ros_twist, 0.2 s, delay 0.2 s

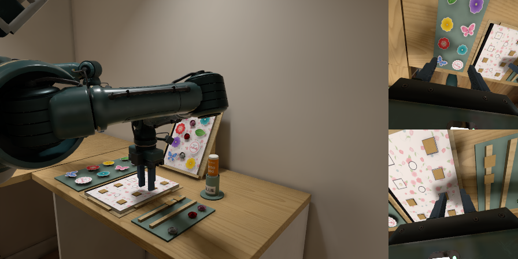R 404 -90 47, 0 1 -100, 0 -100 -1, 33. L 419 205 182, 0 0 -100, -1 -100 0, 72. Base. Camera -149 -717 419, 76 61 -23, 63 -78 2

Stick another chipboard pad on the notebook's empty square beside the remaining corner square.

right_twist: {linear: {x: 0.013, y: -0.158, z: -0.025}, angular: {x: 0.00, y: 0.00, z: 0.00}}
right_gripper: {position: 0.033}
left_twist: {linear: {x: 0.000, y: 0.000, z: 0.000}, angular: {x: 0.00, y: 0.00, z: 0.00}}
left_gripper: {position: 0.072}
cmd_vel: {linear: {x: 0.000, y: 0.000}, angular: {z: 0.00}}
